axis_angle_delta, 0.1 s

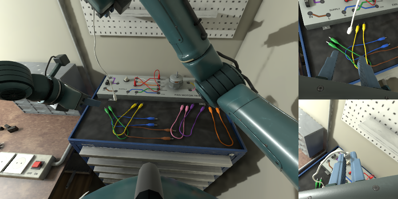R 541 114 1366, 78 36 -51, 60 -67 45, 11. L 433 197 1121, 54 -35 -77, -55 -84 0, 40. Base. Head 0 43. Camera 112 0 1427, 73 0 -68, 0 -100 0

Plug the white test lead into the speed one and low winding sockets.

right gripper: 0.0
left position: 1.7 -0.9 -1.0; rotation: 0.80 -0.49 0.34 1.6
base: 0.0 0.0 0.0
